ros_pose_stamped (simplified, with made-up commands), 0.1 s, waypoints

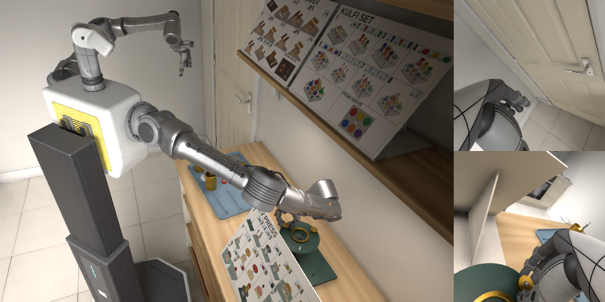R 285 -646 118, -1 0 -100, -10 99 0, 17, tips 16 33 135, 26 67 136, 6 66 134, -11 46 61. L 661 81 488, 0 0 -100, -94 -35 0, 104, tips 9 10 133, 25 -112 135, 6 -113 135, -11 -113 131. Base. Camera -555 -843 1083, 70 40 -59, 49 -87 1
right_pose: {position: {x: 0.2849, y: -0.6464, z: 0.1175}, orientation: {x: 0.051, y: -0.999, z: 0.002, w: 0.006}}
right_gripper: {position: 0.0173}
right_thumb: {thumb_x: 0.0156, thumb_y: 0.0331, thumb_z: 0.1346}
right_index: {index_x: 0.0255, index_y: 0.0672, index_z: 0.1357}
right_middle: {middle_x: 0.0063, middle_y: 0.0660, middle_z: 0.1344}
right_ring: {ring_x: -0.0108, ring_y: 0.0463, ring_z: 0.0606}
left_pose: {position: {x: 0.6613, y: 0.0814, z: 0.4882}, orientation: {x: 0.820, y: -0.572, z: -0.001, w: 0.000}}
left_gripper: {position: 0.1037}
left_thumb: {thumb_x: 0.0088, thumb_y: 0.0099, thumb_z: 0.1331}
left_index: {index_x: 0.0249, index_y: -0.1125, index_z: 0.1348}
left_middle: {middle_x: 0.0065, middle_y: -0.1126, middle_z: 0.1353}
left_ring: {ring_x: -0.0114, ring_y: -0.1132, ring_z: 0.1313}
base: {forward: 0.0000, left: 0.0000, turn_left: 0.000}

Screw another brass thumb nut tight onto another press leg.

right_pose: {position: {x: 0.2838, y: -0.6447, z: 0.1172}, orientation: {x: -0.294, y: -0.956, z: -0.002, w: 0.000}}
right_gripper: {position: 0.0035}
right_thumb: {thumb_x: 0.0177, thumb_y: 0.0565, thumb_z: 0.1267}
right_index: {index_x: 0.0239, index_y: 0.0551, index_z: 0.1317}
right_middle: {middle_x: 0.0064, middle_y: 0.0598, middle_z: 0.1309}
right_ring: {ring_x: -0.0108, ring_y: 0.0462, ring_z: 0.0606}
left_pose: {position: {x: 0.6610, y: 0.0821, z: 0.4883}, orientation: {x: 0.816, y: -0.578, z: -0.004, w: -0.001}}
base: {forward: 0.0001, left: 0.0001, turn_left: 0.001}
